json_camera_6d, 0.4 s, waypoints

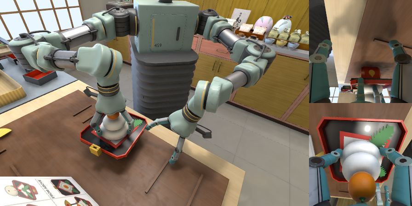R -140 80 540, -5 77 63, 80 -34 49, 95, tips 0 -54 146, 50 28 146, -47 29 146. L 49 132 566, -40 63 66, 15 76 -63, 142, tips 0 82 147, 71 -41 147, -71 -40 146. Base. Camera 515, 5 -77 -63
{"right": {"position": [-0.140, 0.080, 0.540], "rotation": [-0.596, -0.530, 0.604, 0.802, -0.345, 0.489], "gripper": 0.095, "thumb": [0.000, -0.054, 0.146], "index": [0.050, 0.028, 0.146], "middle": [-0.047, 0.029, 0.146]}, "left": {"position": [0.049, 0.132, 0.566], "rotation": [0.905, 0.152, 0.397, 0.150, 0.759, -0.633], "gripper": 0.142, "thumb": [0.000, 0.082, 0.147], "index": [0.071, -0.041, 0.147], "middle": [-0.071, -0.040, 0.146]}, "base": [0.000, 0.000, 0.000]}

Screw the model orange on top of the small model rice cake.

{"right": {"position": [-0.139, 0.085, 0.541], "rotation": [-0.553, -0.548, 0.628, 0.832, -0.317, 0.456], "gripper": 0.080, "thumb": [0.001, -0.018, 0.137], "index": [0.000, 0.000, 0.128], "middle": [0.000, 0.000, 0.128]}, "left": {"position": [0.044, 0.130, 0.570], "rotation": [0.909, 0.162, 0.385, 0.133, 0.761, -0.635], "gripper": 0.142, "thumb": [0.000, 0.082, 0.147], "index": [0.071, -0.041, 0.147], "middle": [-0.084, -0.055, 0.137]}, "base": [0.000, 0.000, 0.000]}
